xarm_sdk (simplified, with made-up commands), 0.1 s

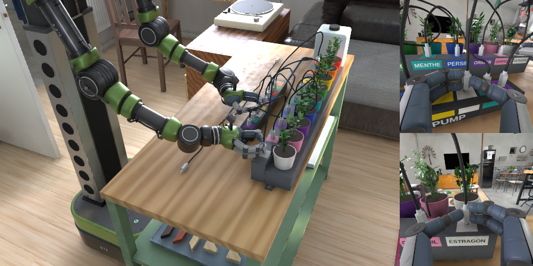R 753 -121 902, 100 0 -3, 0 -100 6, 7, tips 0 -12 129, 12 12 130, -12 12 131. L 642 118 867, 96 -26 -4, -26 -96 -4, 7, tips 0 12 129, 12 -12 130, -12 -12 131. Base. Camera 1023 -960 1627, -40 69 -61, 88 47 -6
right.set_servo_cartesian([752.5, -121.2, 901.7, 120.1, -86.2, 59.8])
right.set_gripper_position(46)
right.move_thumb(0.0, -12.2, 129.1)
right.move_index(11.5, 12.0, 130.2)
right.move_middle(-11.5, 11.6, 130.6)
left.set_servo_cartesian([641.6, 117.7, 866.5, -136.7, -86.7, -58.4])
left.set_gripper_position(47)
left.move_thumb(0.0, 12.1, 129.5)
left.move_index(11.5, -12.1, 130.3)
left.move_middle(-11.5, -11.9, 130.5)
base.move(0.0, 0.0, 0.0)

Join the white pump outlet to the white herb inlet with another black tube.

right.set_servo_cartesian([752.1, -121.3, 896.8, 124.0, -86.0, 55.8])
right.set_gripper_position(0)
right.move_thumb(0.0, -5.7, 126.0)
right.move_index(11.5, 3.3, 124.7)
right.move_middle(-11.5, 5.2, 127.4)
left.set_servo_cartesian([640.9, 117.8, 861.8, -141.8, -86.5, -53.4])
left.set_gripper_position(0)
left.move_thumb(0.0, 5.5, 126.4)
left.move_index(11.5, -3.8, 125.2)
left.move_middle(-11.5, -4.5, 126.2)
base.move(0.0, -0.1, 0.0)
